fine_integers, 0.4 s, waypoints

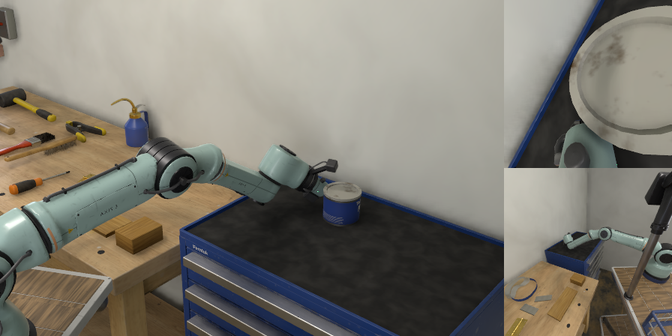R 791 680 981, 73 34 -59, 21 -94 -27, 40. Camera 955 -852 1795, -23 87 -43, 97 25 -1
79125,67995,98094,-25277,-1104,-11882,4000

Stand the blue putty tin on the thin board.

82747,62892,98072,-26040,1368,-12788,4000
